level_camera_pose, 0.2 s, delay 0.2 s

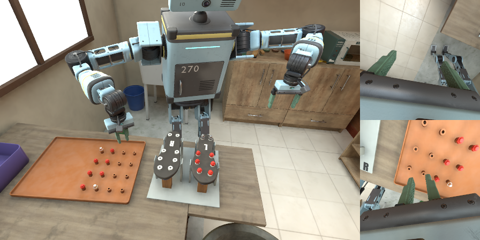R -253 630 653, -1 100 1, -86 -1 -52, 25. L 489 520 779, 0 100 0, -100 0 0, 100. Base. Camera 768, 1 62 78, 100 -1 0
R437657413499600501414499448025 L622630445500600500400500500100 B500500500

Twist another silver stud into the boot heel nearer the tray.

R415667419498600501431499427025
